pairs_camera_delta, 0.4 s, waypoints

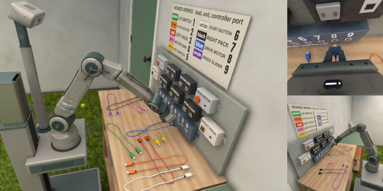R 188 164 1086, 58 60 55, 30 47 -83, 17. Base. Camera 1562, 7 -87 -48

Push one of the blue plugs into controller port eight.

position x=+6 y=+1 z=+3 rotation rx=-0.2 ry=-0.1 rz=-0.3 grip=-17
